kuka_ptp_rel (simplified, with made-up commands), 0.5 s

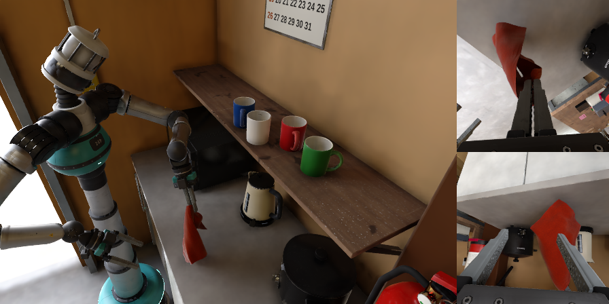R joints -38 55 -13 128 -5 -26 45, 305 -200 181, 74 29 -61, -36 93 0, 80. L joints 63 26 -75 102 54 -76 -9, 453 -22 276, 32 -27 -91, 94 20 28, 3. Torso joints 536. Camera 790 -709 1055, -23 79 -57, 96 29 0

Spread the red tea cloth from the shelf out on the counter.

R: PTP_REL {A1 0.74, A2 -2.58, A3 -1.65, A4 -1.41, A5 -2.11, A6 1.84, A7 -1.35}
R: GRIP(76.0)
L: PTP_REL {A1 -2.35, A2 0.79, A3 3.93, A4 1.25, A5 -1.01, A6 -2.09, A7 18.85}
L: GRIP(0.0)
